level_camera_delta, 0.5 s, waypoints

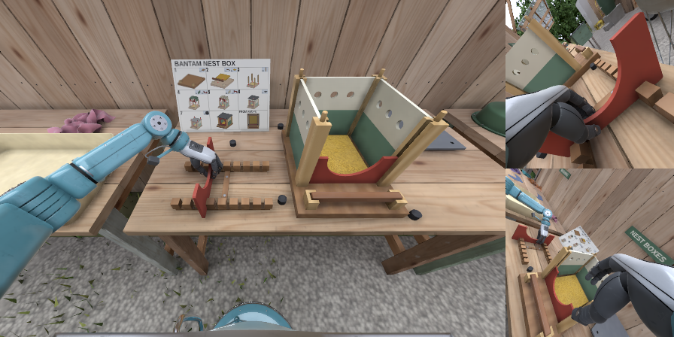R 399 125 201, -14 97 21, -54 -25 80, 58, tips 15 10 124, 23 83 126, 6 83 125. L -149 460 387, 6 100 1, -100 6 -1, 8, tips 15 -36 124, 24 -58 125, 7 -59 125. Base. Head 0 48. Camera 496, 0 74 67, 100 0 0

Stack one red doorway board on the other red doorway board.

R500500500500500500501t500500500i500500500m500500500 L500490500500501500492t503476490i498513494m499511494 B500499500
